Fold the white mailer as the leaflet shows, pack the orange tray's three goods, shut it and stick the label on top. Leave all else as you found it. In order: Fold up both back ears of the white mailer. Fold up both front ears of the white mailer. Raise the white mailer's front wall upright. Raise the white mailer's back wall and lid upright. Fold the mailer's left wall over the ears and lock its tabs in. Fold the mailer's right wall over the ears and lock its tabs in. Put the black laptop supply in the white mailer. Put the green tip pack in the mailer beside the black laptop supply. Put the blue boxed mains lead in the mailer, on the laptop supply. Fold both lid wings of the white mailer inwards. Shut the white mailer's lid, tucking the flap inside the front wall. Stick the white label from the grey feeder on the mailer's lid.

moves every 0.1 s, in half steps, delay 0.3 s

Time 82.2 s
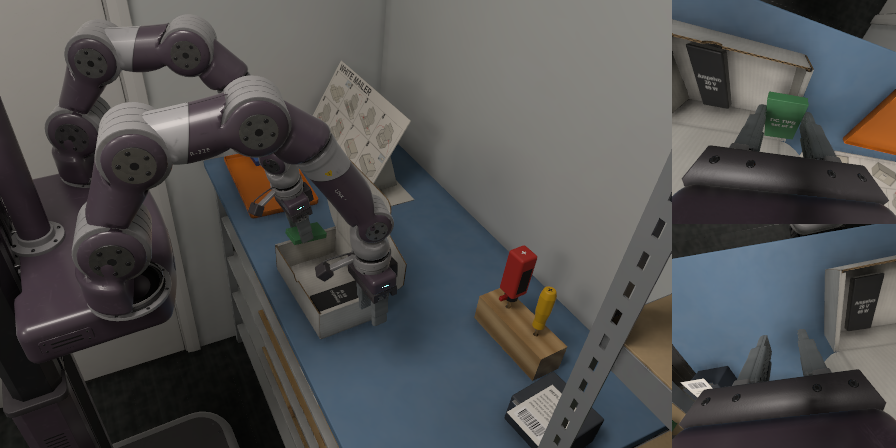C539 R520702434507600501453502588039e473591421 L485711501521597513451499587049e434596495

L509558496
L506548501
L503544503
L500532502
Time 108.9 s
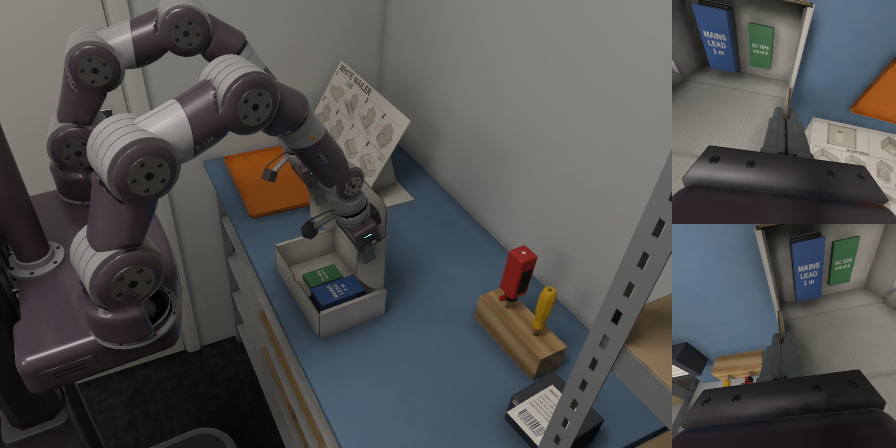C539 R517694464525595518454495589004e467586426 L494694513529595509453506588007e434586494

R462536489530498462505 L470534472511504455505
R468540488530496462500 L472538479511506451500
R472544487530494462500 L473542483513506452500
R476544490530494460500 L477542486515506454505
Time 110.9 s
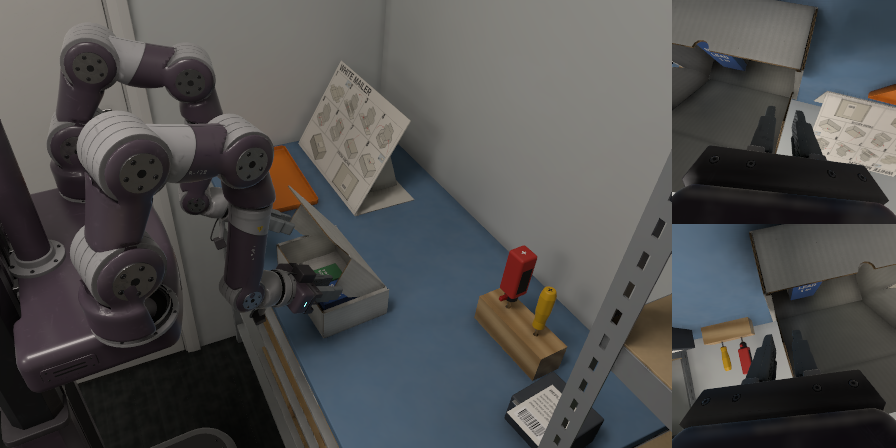C539 R500705453567551554442492581025e464607424 L475705505583551524468508594026e432607492

hold
hold
hold
hold
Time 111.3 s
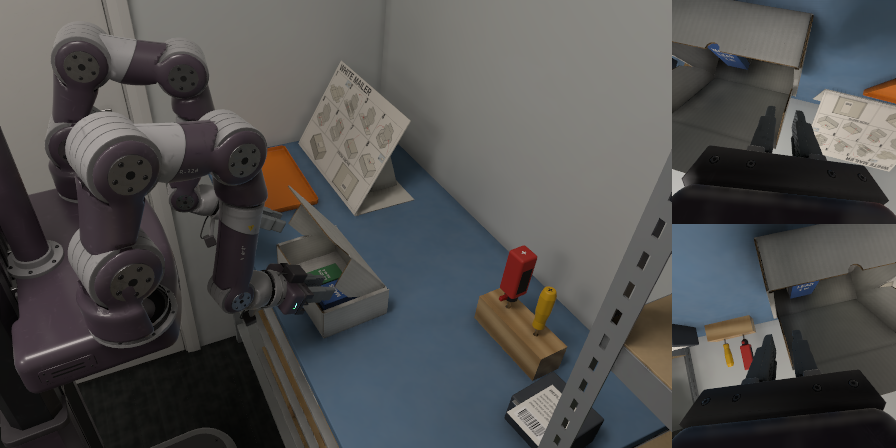C539 R497703451567550554442492581025e463605424 L471703504583551524468508594026e431605492

L496498499
hold
hold
hold
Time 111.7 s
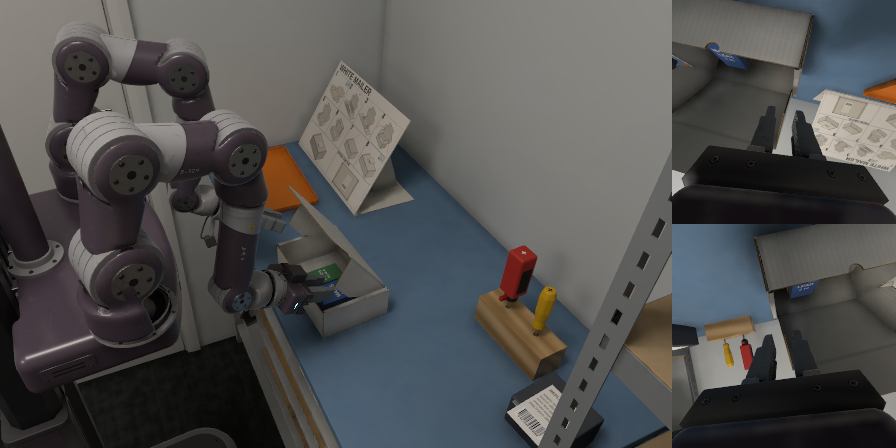C539 R497703451568550554442492581025e463605424 L471703504583550524468508594026e431605492

R498518500499490494500 L488498518505500505500
R498538501499480487496 L477496538512498511500
R498546501497478485500 L473496547513498513500
R500544502497478485478 L472496549515498516500
R503532503 L475496545514498518500
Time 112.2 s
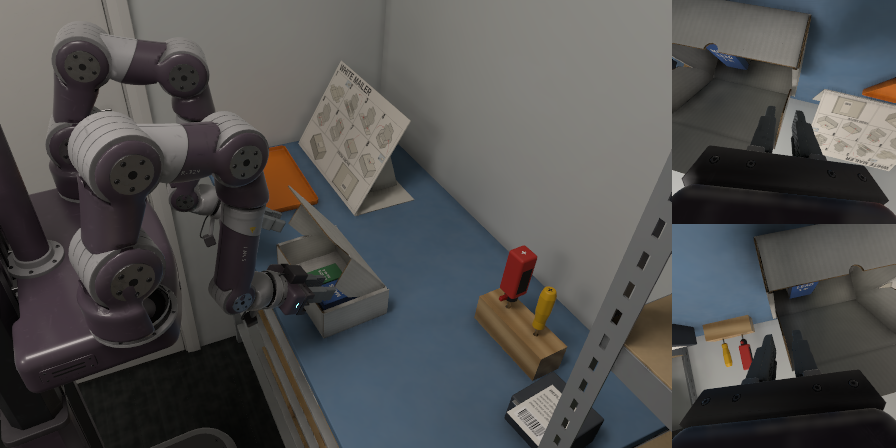C539 R497704451567549556439493579025e464607423 L470703505582551525467506594026e430605493

R507518504500494498500 L476494542514498518500
R503506503500498500500 L476492542516496518500
R500502500 L478492542516496520503
L488488532512502517500
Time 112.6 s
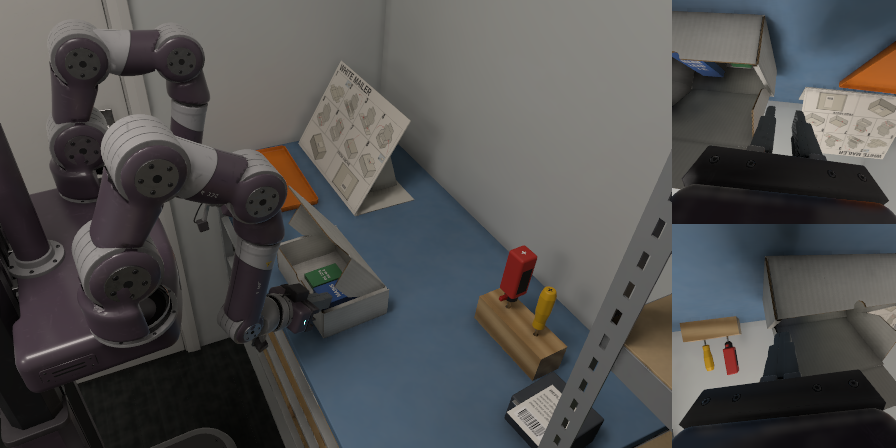C539 R498713452563544564429500570000e470620420 L465702515575558532466492594026e426600500

L500484518508506516504
L505482514508508516500
L508478510508510516509
L517468506508516520500
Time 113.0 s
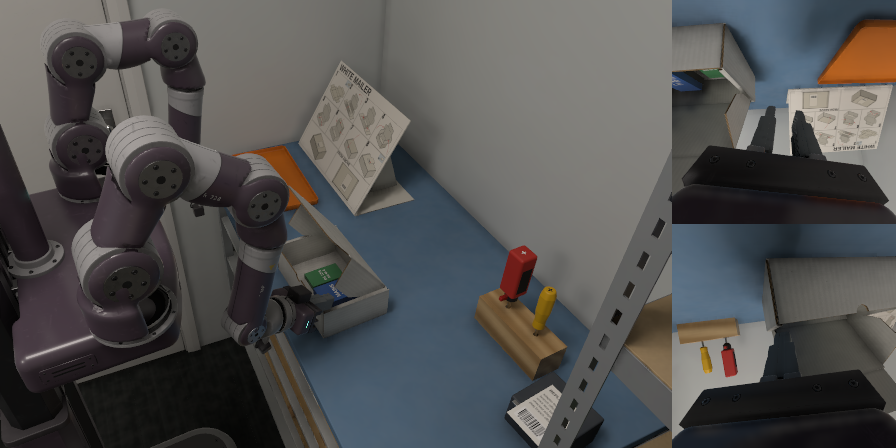C539 R499714453562544565428500569000e470621419 L461701524567564538468478592026e423595502

L531456501509524523504
L535452498509526525500
L537452498507526524504
L540452497507528524500
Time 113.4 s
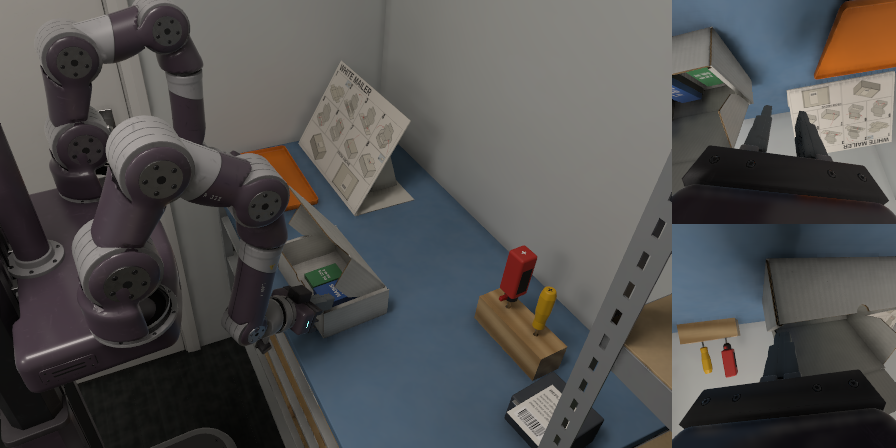C539 R499714453562544565428500569000e470621419 L464696526561570537480469593035e421587501

L540450497507528522505
L537450498507528522500
L537450498506528520504
L537450498506526520500
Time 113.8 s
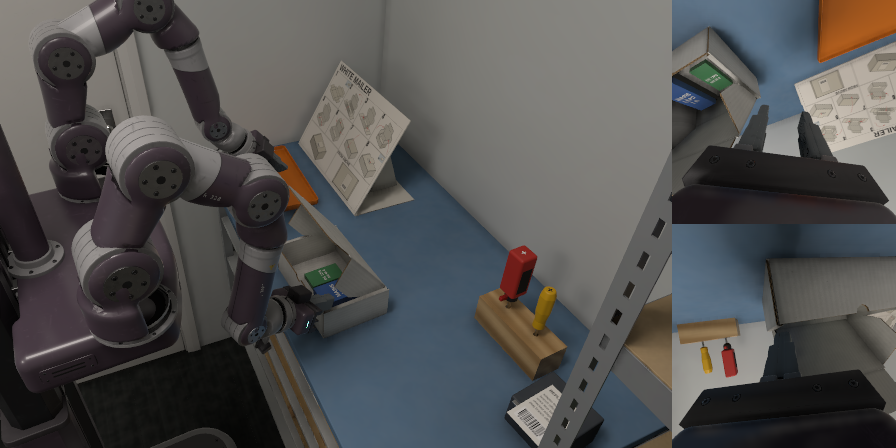C539 R499714453562544565428500569000e470621419 L472686526554579529505462592043e417576496

L538452497506526520504
L539452491506528518500
L541456485505530515500
L542464469506532512500
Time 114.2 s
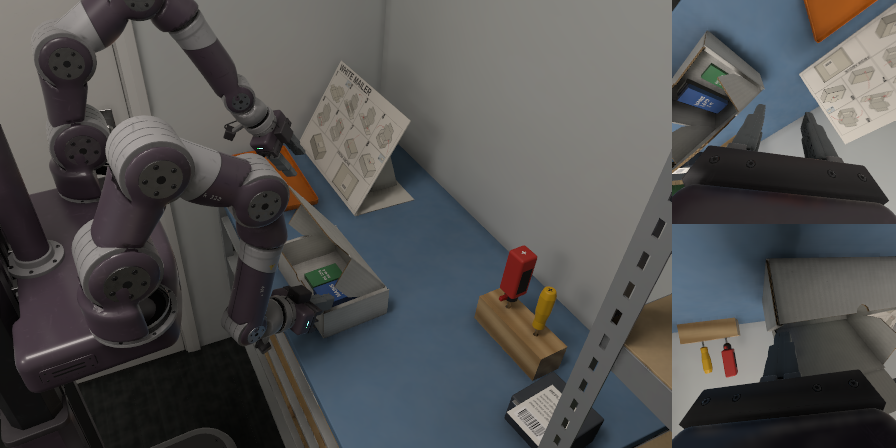C539 R499714453562544565428500569000e470621419 L480675526547585523530460587052e415571494

L543474448504532507500
L544488428505532503500
L543498414504534499503
L540502407505534497500
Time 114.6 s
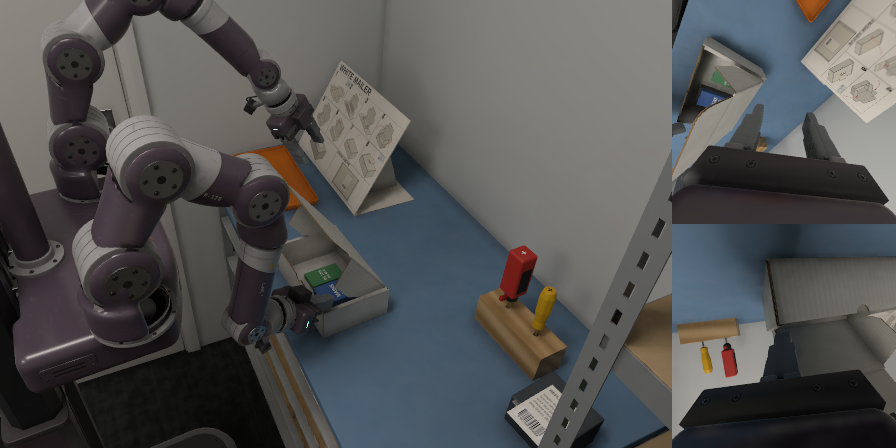C539 R499714453562544565428500569000e470621419 L489666522541590517553462576056e418568492

L541502405505534495500
L541504405503534495500
L537504412503530497500
L521502443502518499500
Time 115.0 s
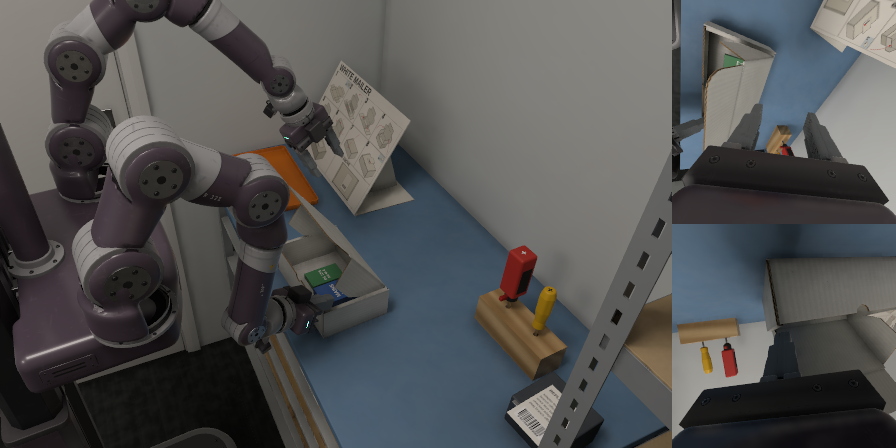C539 R499714453562544565428500569000e470621419 L499665505543590511570459559059e422569486

L505500477
L499498496499502498500
hold
hold
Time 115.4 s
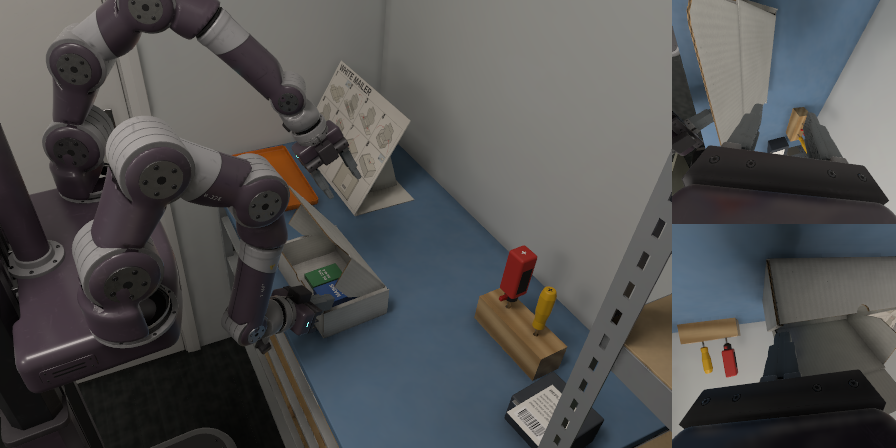C539 R499714453562544565428500569000e470621419 L507666488546589505580457542059e426571481

hold
hold
hold
L498500501
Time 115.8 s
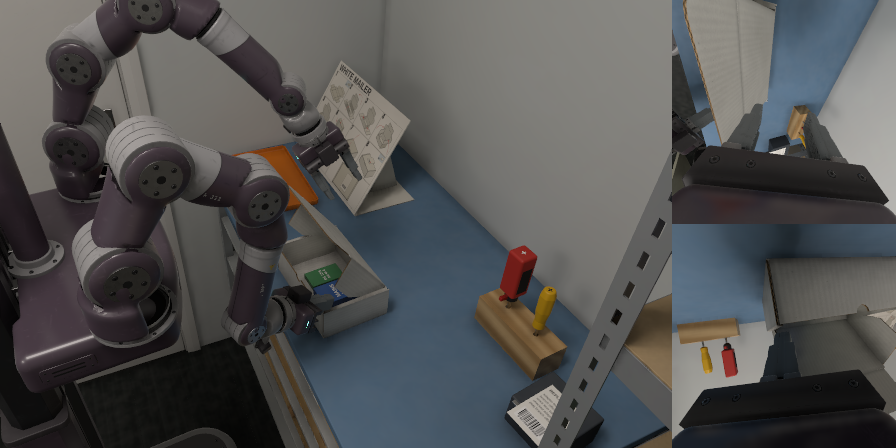C539 R499714453562544565428500569000e470621419 L507666488546589504580456541059e426571481

hold
hold
hold
R507502506 L485504492498500500500
R516508512500502500500 L471512485
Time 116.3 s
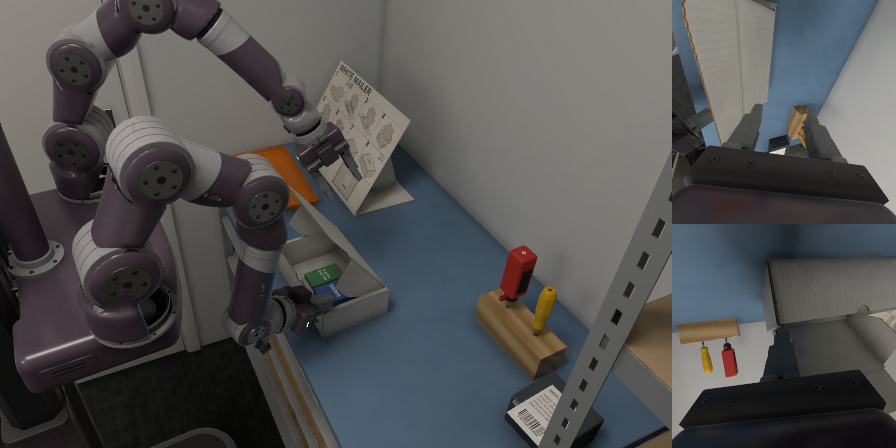C539 R499714453562544565428500569000e470621419 L507666488546588504580456542059e426572481

R512510511 L463518481498502501500
R505508505 L463522481498502501500
R500508502 L459528480
R498510500500500500500 L456534477498500501500
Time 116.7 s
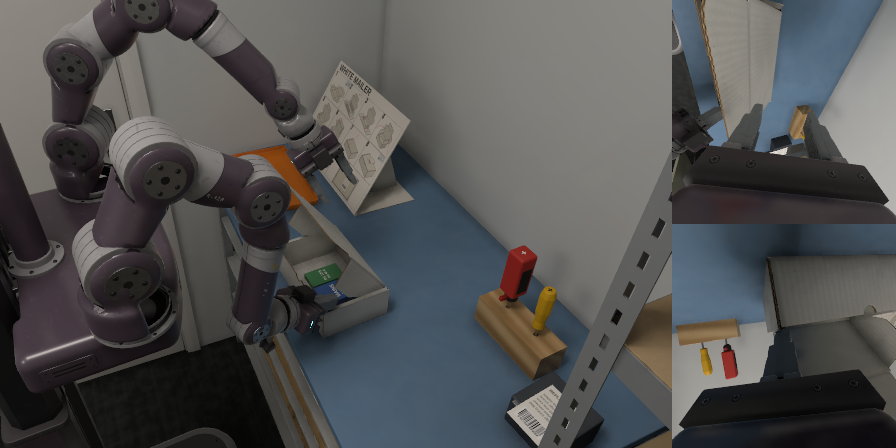C539 R501716454563544564429500570000e471622420 L503668486546589503580457542059e424571480

R495512497 L456540475498502501500
L458548478498502501500
L467554482
R497508497 L478558489497500503500
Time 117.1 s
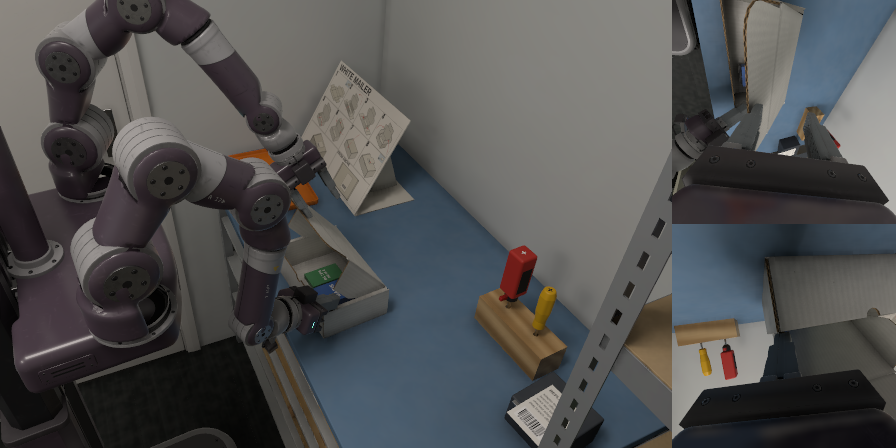C539 R502717455563542565429500570000e471624421 L495675482546589501580458542059e423571479

L493558496
L503556503
L509554506500500500500
L511550507
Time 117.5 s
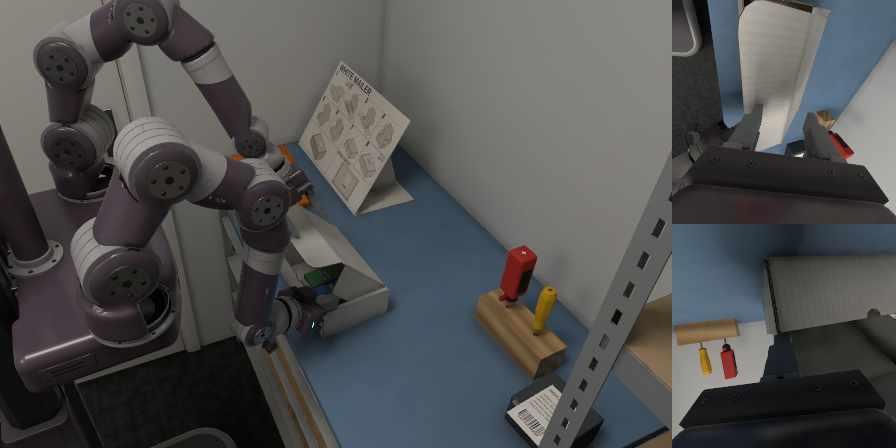C539 R502717455564542565429500570000e471624421 L489686479546589501581458542058e425575478

R494500492 L511540507
R493492488 L511528507
R498492483 L505518505e438560500
R508494481 Le433552499
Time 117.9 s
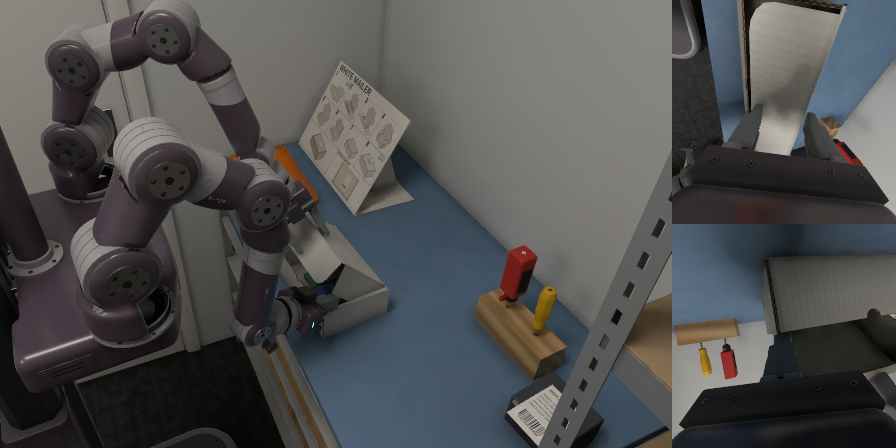C539 R502717455563542565429500570000e471624421 L491697480546589500581459542059e432583478

R511500488 Le431548498
R507508497 Le431548498
R501510502 Le431548498
R500510502 Le431548498
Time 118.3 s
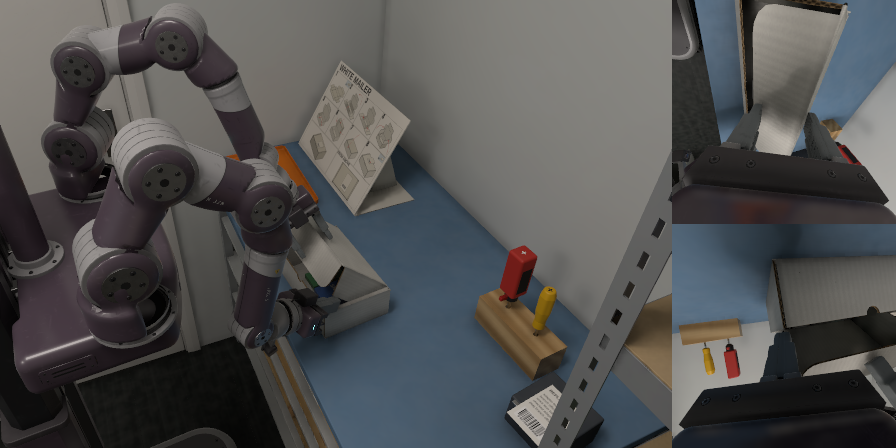C539 R502716452563543564429500570000e472622418 L492699480545589501581459542060e435586479

Le429548498
R496510499 Le429548498
Le429548498
Le429548498
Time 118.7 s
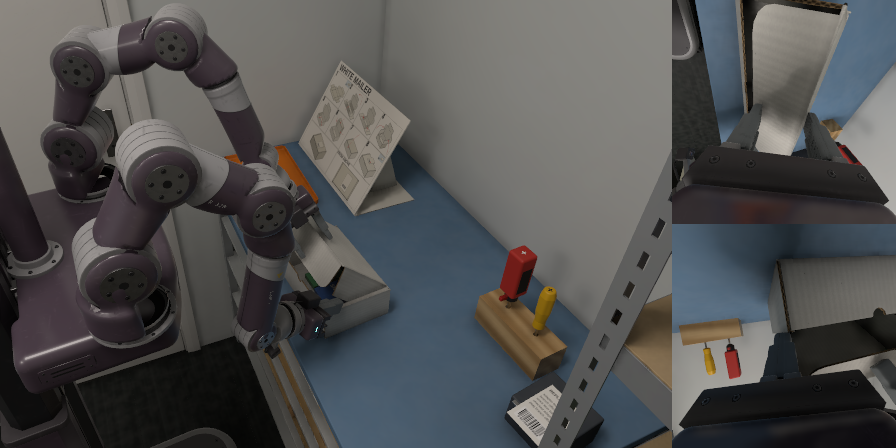C539 R503717452564542565429500570000e473624418 L492699480545589501581459542060e435586479

hold
hold
hold
L504512501500500502500
L506526501499498504500
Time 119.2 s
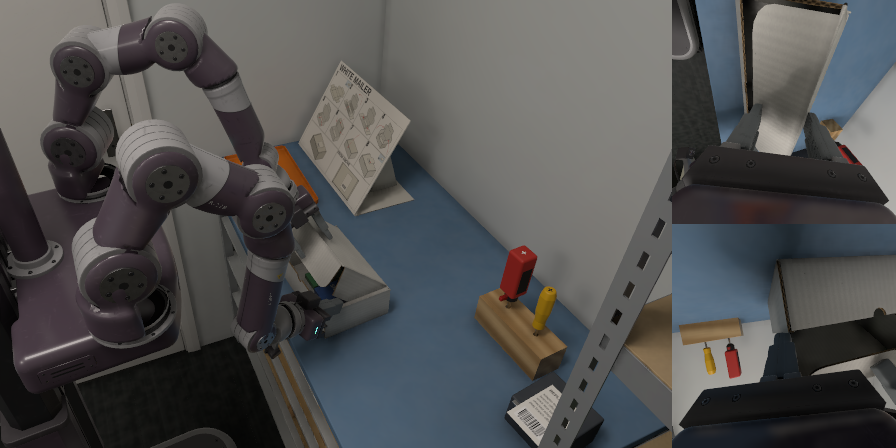C539 R503717452564542565429500570000e473624417 L492699480546589501581459542060e435586479

L508536502499498506500
L506542501500498508500
L506538501500498508497
L504536501498498508500
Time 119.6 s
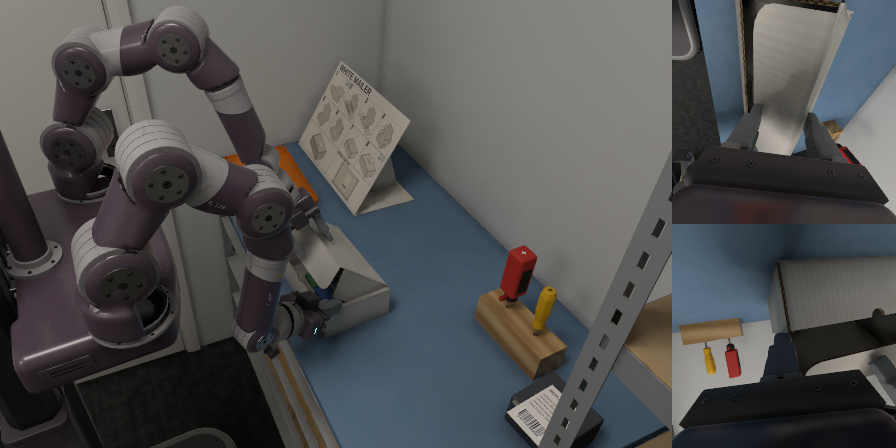C539 R503717452564542565429500570000e473624417 L493702480544590501581460543060e436588479

L500530500498500508500
L496522499498500508500
L496514499499498506490
hold
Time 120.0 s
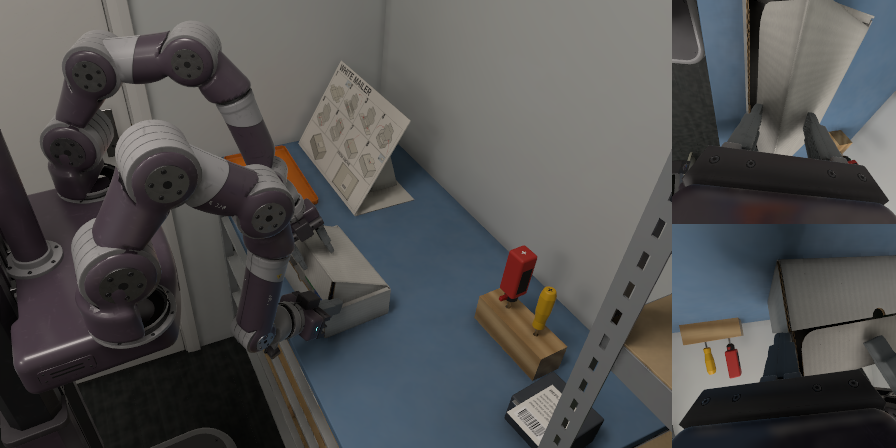C539 R503717452564542565429500570000e473624418 L493709480539592501583464544059e441594479

L498504500500500502507
hold
hold
hold
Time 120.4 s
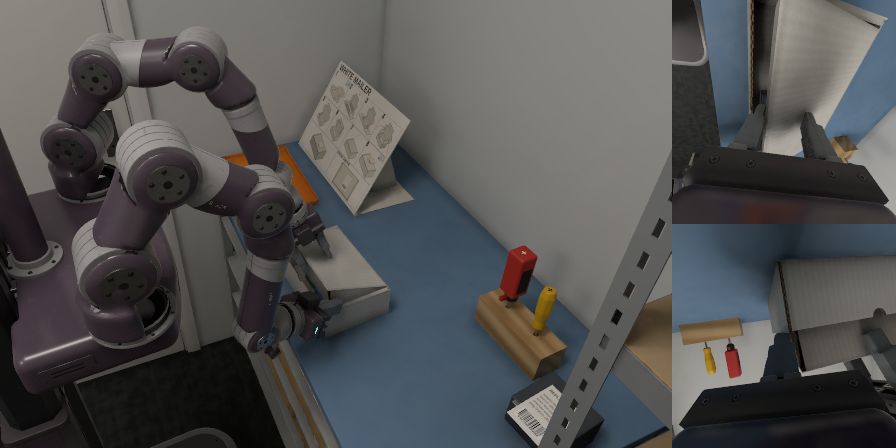C539 R503717452564542565429500570000e473624418 L493712480536593501584468544051e442596479

hold
L478504487499500506504
L456508475497498512509
L454524477496498516500
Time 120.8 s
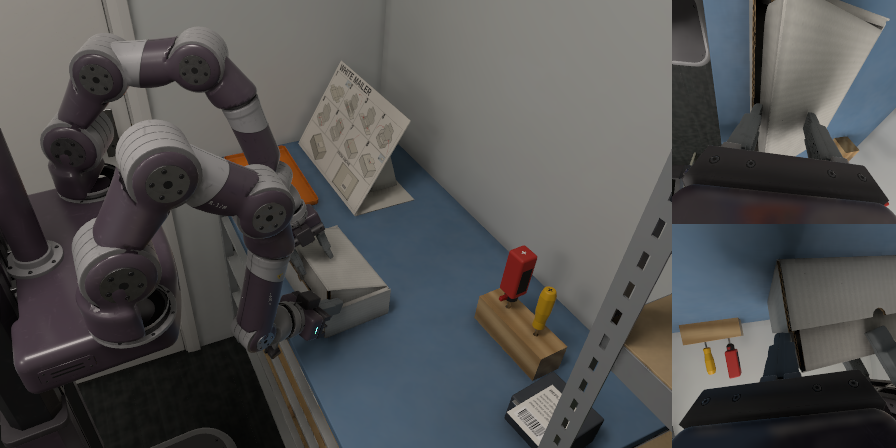C539 R503717452564542565429500570000e473624418 L492712480535594501584468544059e443596479

L463540481498498516504
L475540486498498516500
R496506499 L484532490499498514500
R497494495 L489524493500500510500
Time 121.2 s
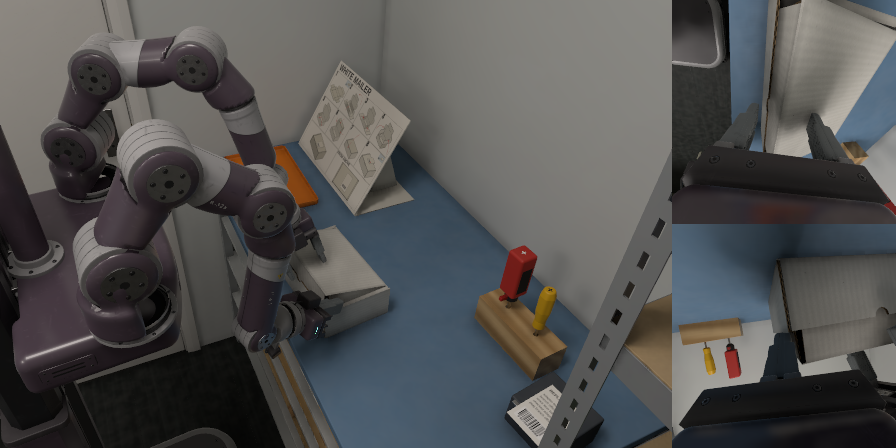C539 R503717452564542565429500570000e473624418 L486715477529596500585474546069e443595477

R501476486494498499515 L493516496499500506500
R516446465479494483500 L493512496499500504500
R535428440465488467507 L495508497
R560440422458486459500 L495492497
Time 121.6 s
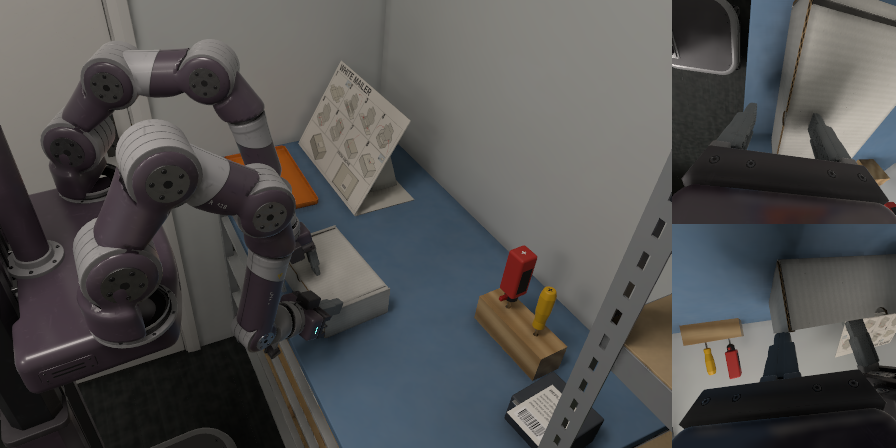C539 R503717452563543564429500570000e473623417 L483721475520598500587482546073e447600476

R578464412457488457503 L494472499499500504493
R577484417464490463500 L496456507
R566496427470492470500 L490450516
R564500431473492473500 L486452525501498502483
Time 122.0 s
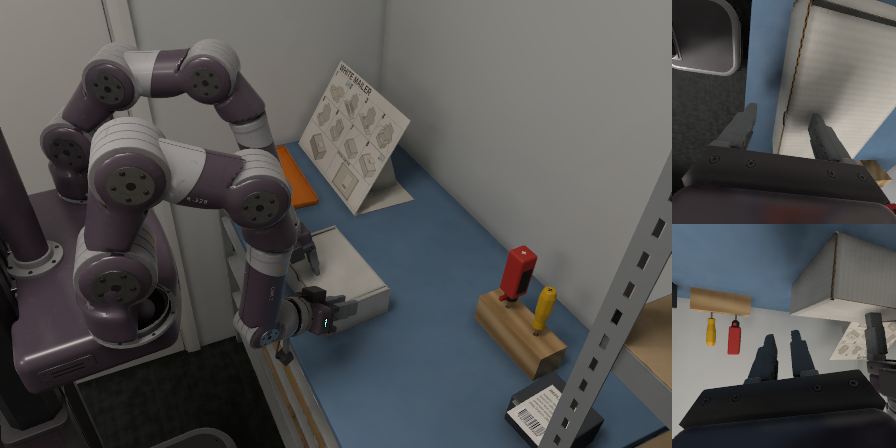C539 R511705440567543560427529561022e474611405 L483721475519598500587484546073e447599476

R574502421470492470500 L482462551
R587504408463490465505 L482472578503500503484
R597504404460490462500 L480478592503500505500
R597504402460490462500 L482480596505498505484
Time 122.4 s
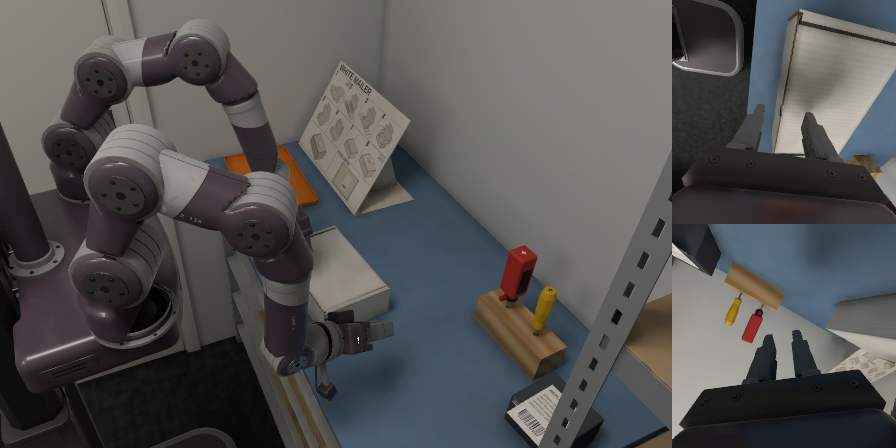C539 R527703424573540556433559546025e477612391 L481711478517598500587485547049e443591478

R596504399462490462500 L480482596505498503500
R594502399462490462505 L480482594505500503483
R588502406464490463500 L481482590
R579502416467492467500 L482484584503498503500
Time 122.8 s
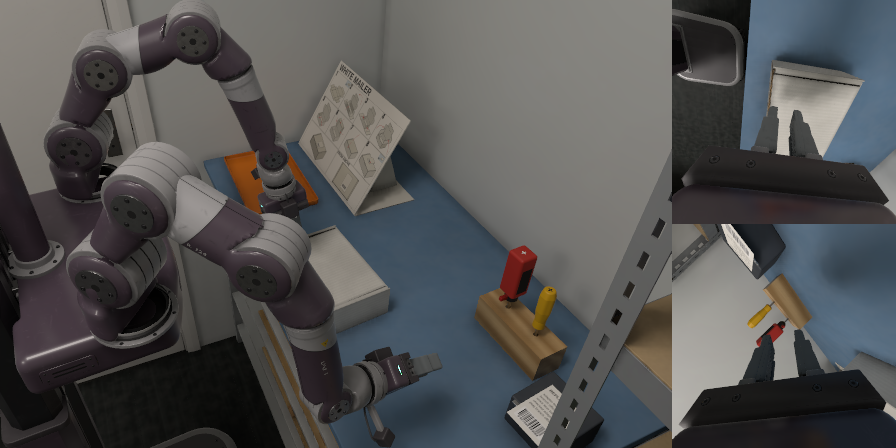C539 R547705404578534553450584520030e481619378 L478706496515599502587486547017e439586489

R554500443476496478500 L488490559
R527498471487500487500 L492494533
R509496490
L497498505502500500500
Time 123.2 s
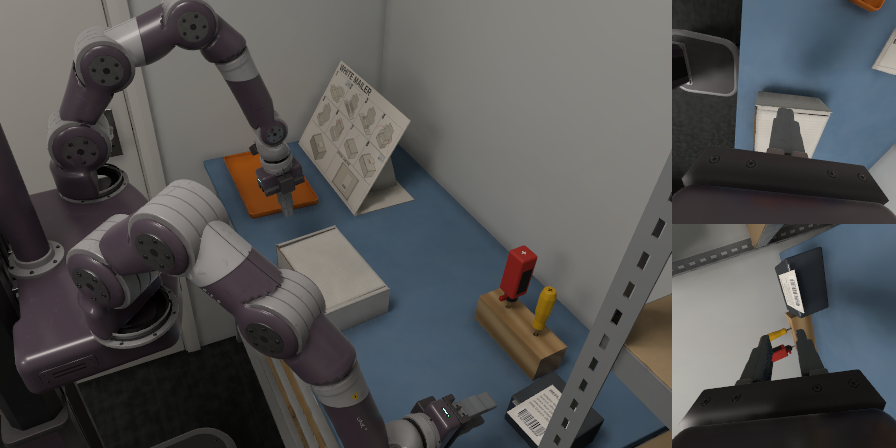C539 R567706384581526552474596493035e485632367 L474702515513599504587487547000e435585499

hold
R498498501500500500500
hold
R498498501
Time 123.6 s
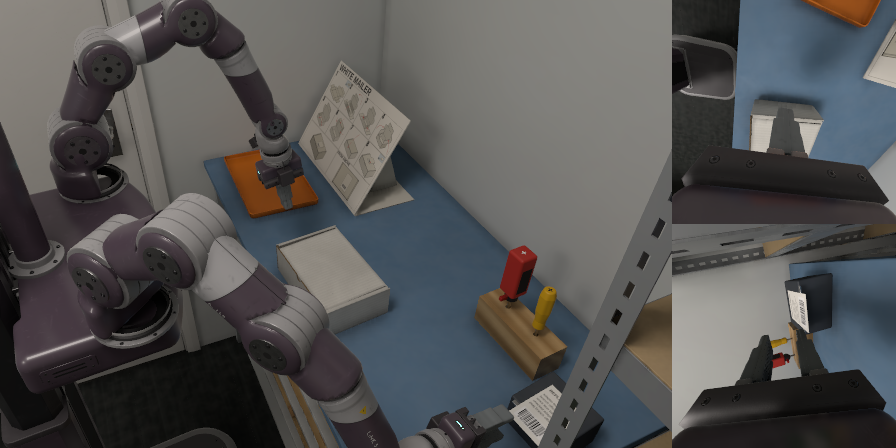C539 R571706380583524551479597488035e486635366 L474702519512599505587487547000e434585501

hold
hold
hold
hold
R497496503 L498500501
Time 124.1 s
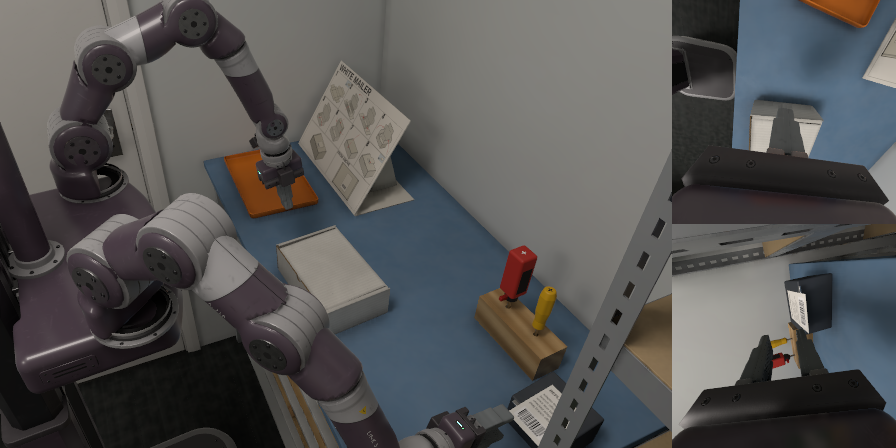C539 R571706380583524551479597488035e486635366 L474702519512599506587487547000e434585501

hold
L495500503
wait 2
R512532503 L498498500
R527566506
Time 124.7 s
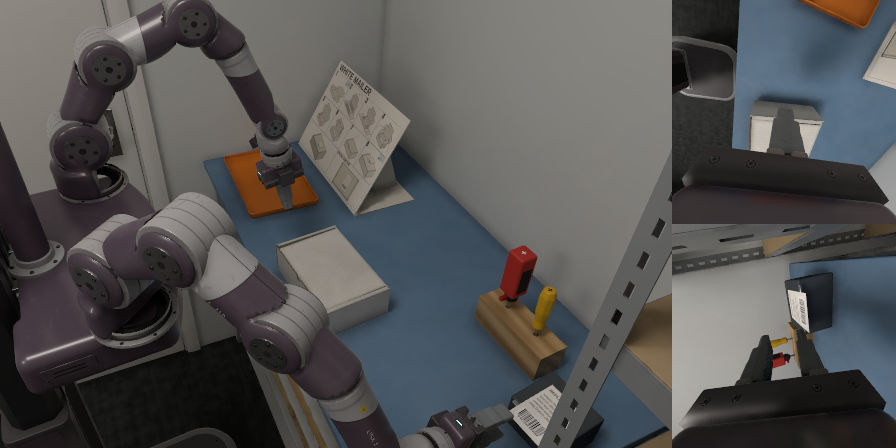C539 R571706380583524551479597488035e486635366 L474702519512599505587487547000e434585501

R541574516
R548558522
R543532527498502500500
R533508524
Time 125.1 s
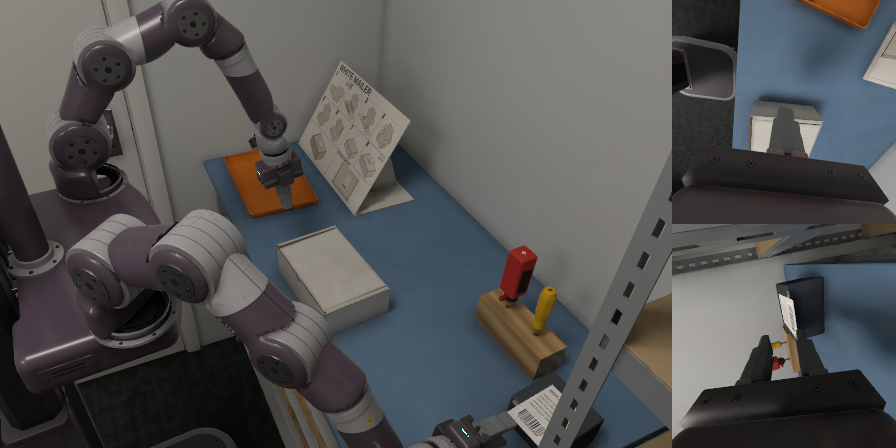C539 R575715381582524552479597488035e488644367 L473702519512599506587487547000e434585501

R525496518
R516496512
R509496506
hold
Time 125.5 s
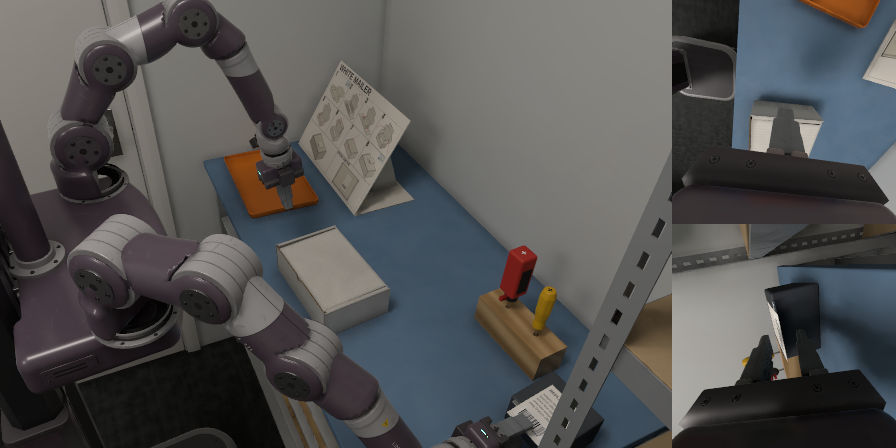C539 R584721387582524551480597487035e491656371 L474702519512599506587487547000e434585501

R503498503500496500465
hold
hold
hold
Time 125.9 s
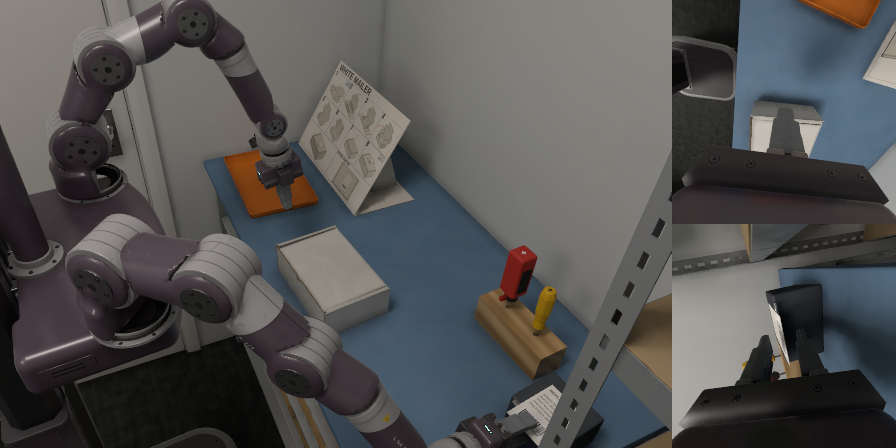C539 R586721387584524549479597487033e492657372 L473702519512599506587487547000e434585501

hold
hold
R499498504
R497496503
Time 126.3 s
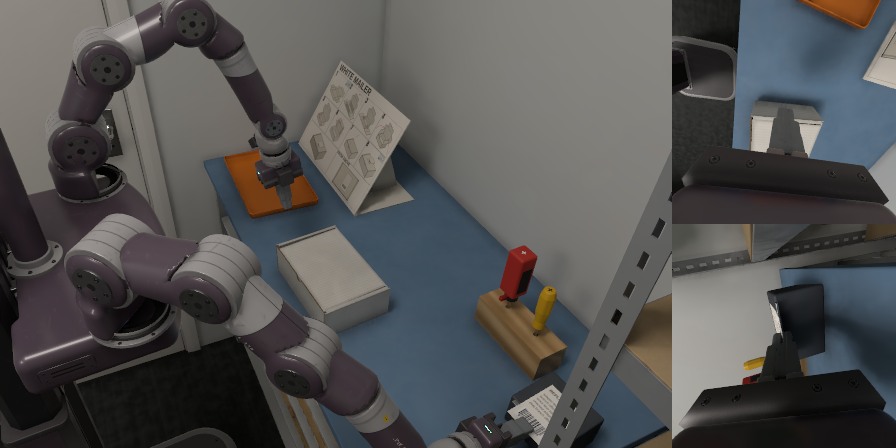C539 R586721387584523549480597488002e491657372 L473702519512599505587487547000e434585501

R494492501500494502500
R486484497
R470466487
R451442474
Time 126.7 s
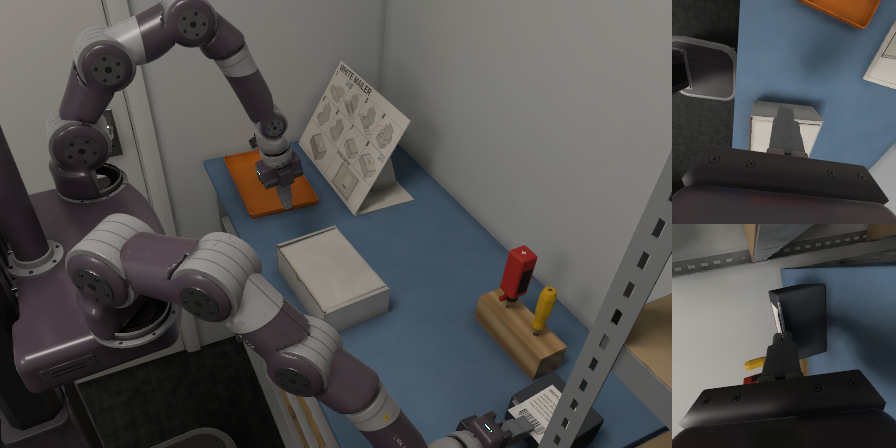C539 R586720387584523549480597488001e492656372 L474702519512599505587487547000e434585501

R454442477
R476468490
hold
R500500502
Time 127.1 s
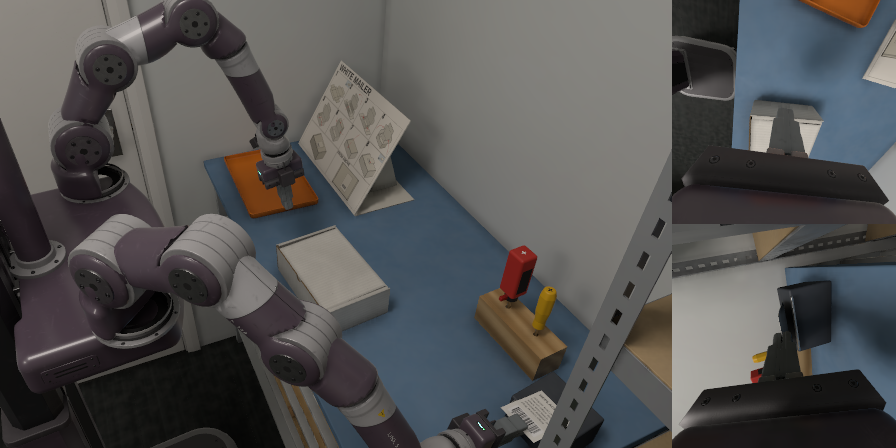C539 R579712383583524550480597487000e490646369 L474702519512599506587487547000e434585501

hold
hold
hold
R494494499
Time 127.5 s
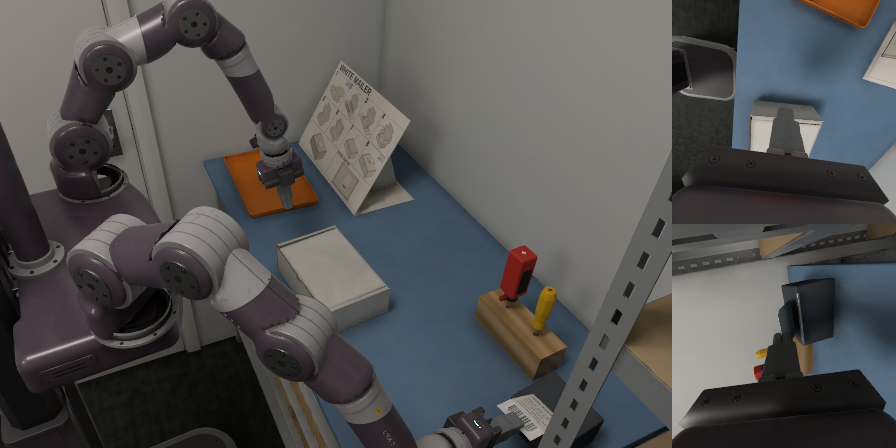C539 R578710383583524551479597487000e489642368 L474702519512599505587487547000e434585501

hold
hold
hold
hold
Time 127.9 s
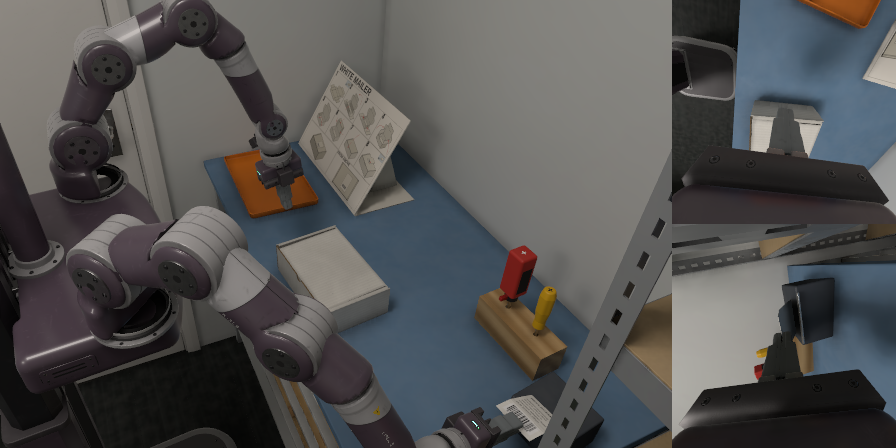C539 R578710382583524551479597487000e489642368 L473702519512599506587487547000e434585501

R463466481 L531508497497500505500
R431436469 L565518493493498513500
R415436496 L578522490492498517500
R413454539 L575520489494498515500
